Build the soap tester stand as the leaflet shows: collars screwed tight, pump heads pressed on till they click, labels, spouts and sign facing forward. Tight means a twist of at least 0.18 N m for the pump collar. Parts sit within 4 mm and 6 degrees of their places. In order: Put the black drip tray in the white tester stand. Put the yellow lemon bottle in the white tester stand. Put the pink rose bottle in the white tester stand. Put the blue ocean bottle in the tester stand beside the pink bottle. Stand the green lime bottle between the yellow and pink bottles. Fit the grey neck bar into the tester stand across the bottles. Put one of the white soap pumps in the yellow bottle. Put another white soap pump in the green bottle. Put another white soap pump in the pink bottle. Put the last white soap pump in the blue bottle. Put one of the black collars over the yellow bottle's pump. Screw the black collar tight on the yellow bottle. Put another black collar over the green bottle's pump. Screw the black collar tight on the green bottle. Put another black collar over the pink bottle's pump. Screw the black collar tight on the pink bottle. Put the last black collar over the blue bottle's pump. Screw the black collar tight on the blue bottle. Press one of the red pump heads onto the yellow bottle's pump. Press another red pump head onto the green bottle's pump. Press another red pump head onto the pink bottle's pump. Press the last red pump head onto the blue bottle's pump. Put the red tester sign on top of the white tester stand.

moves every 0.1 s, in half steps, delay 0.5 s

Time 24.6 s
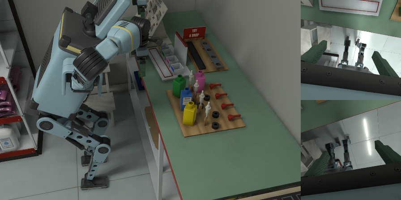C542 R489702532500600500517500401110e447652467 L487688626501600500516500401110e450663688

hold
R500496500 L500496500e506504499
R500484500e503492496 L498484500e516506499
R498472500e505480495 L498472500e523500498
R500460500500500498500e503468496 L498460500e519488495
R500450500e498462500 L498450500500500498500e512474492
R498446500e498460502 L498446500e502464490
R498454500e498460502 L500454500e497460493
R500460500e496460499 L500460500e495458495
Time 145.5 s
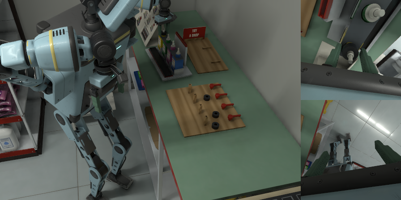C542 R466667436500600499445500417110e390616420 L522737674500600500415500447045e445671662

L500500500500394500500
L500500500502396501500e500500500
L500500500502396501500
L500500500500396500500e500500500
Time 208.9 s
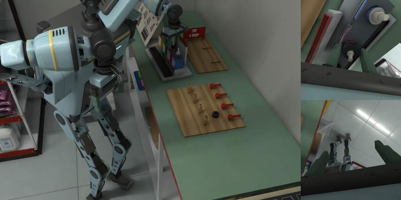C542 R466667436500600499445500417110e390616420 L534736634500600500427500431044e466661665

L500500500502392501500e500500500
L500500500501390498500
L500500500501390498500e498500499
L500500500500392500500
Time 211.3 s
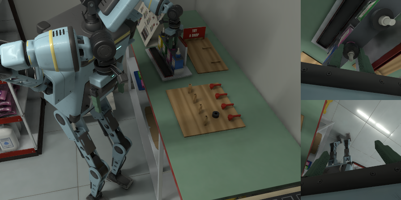C542 R466667436500600499445500417110e390616420 L534736634500600500571500570034e466659664

L499502497497608501500
L499502497497608501500e499506502
L501502498497608501500
L500502500497608501500e500504500
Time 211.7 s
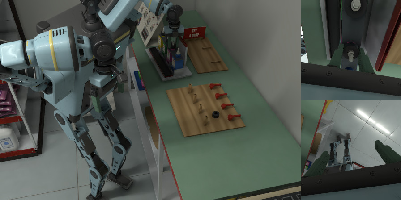C542 R466667436500600499445500417110e390616420 L534737634500600500600500504034e466660664

L498502499499610502500
L499502497499610502500e502506501
L500502500497608501500
L500502500497608501500e500504500
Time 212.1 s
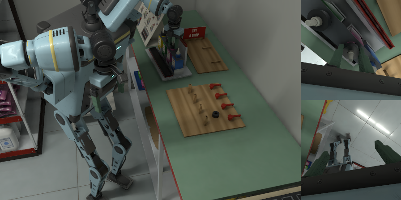C542 R466667436500600499445500417110e390616420 L534737634501600501571500430034e466660665

L498502499499608502500
L498502499499610502500e502504501
L500502500499608502500
L500502500499608502500e504504502
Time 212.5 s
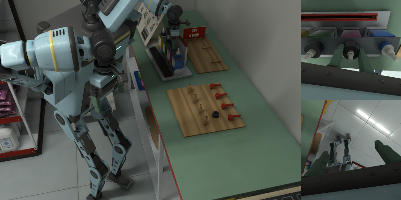C542 R466667436500600499445500417110e390616420 L534737634501600501496501400034e466661665

L498502499499610502500
L498502499499608502500e502504501
L500502500499608502500
L500502500499608502500e504504500
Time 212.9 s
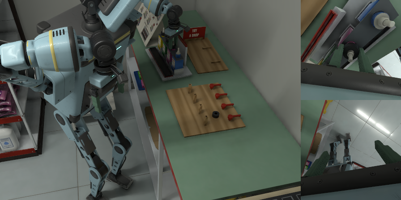C542 R466667436500600499445500417110e390616420 L534737634501600500423501436034e465661665

L500502500499608502500
L498502499499608502500e502504501
L498502499499610502500
L500502500499610502500e502504501
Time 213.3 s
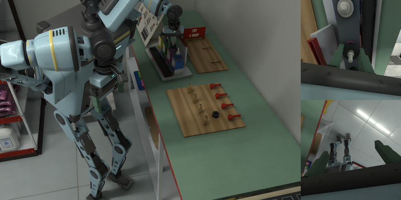C542 R466667436500600499445500417110e390616420 L534737633501600500401501512034e465662665

L500502500499608502500
L500502500499602502500e502504501
L500502500500564500500
L500502500500522500500
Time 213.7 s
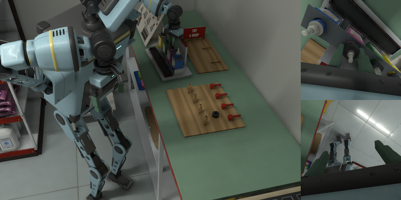C542 R466667436500600499445500417110e390616420 L534737633501600500441501581034e466662665

hold
hold
L500502500499498502511
hold
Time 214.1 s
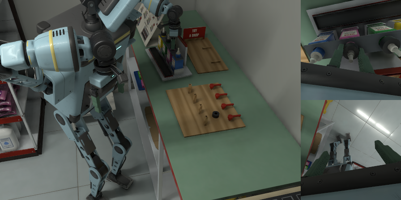C542 R466667436500600499445500417110e390616420 L534737633500600500519500598034e466663665

hold
hold
L500498500500492500500
L500498500501454498500
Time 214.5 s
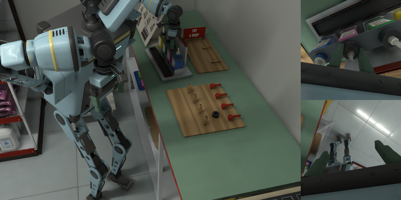C542 R466667436500600499445500417110e390616420 L534737633500600500528500596034e466663665

L500500500503414499500e500500500
L500500500502396501500
L500500500500392500500e500500500
L500500500500390500500
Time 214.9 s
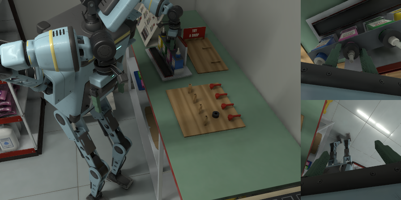C542 R466667436500600499445500417110e390616420 L534737633500600500528500596045e466663665

L500500500502392501500e500500500
L500500500502392501500
L500500500500390500500e500500500
L500500500500390500500
